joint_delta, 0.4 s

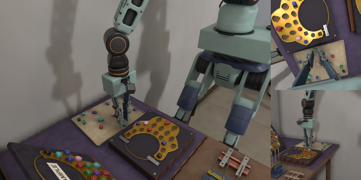R joints 10 53 -11 99 18 30 -118, 506 -154 45, -1 0 -100, 100 -7 -1, 19. Torso joints 352. Base. Camera 843 246 494, -60 -59 -54, -69 72 -3

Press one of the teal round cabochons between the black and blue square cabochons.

R500503501500500496501500 B500500500
